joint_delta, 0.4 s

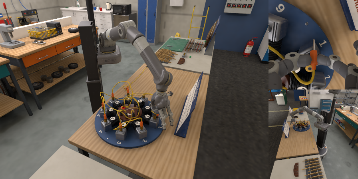R joints 69 62 5 62 -25 66 -13, 336 -651 935, -2 -1 -100, 38 -92 0, 8, tips 0 -16 156, 30 96 176, 0 16 161, -30 96 176. Torso joints 867. Base. Camera 66 -1372 1644, 13 82 -56, 99 -16 0

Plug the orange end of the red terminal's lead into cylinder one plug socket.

R399468407515412543577492t500523485i500500500m500462469r500499500 B500500500
